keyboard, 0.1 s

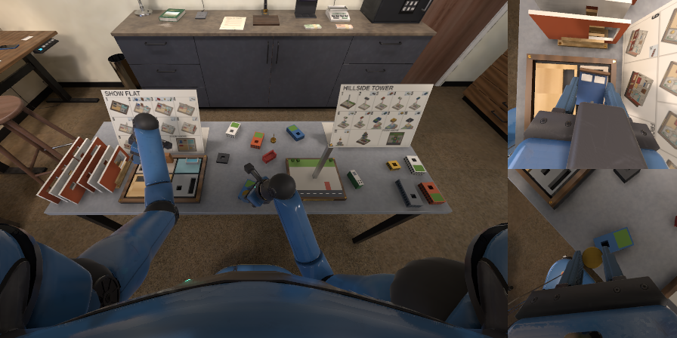R -24 630 310, -45 84 31, 57 0 83, 36. L -486 624 491, -53 85 6, 12 1 99, 51. Base. Head 0 56. Camera 740, 0 83 56, 100 0 0

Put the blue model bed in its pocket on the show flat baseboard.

R> x10 L> a7 f15 w4 q2 x10
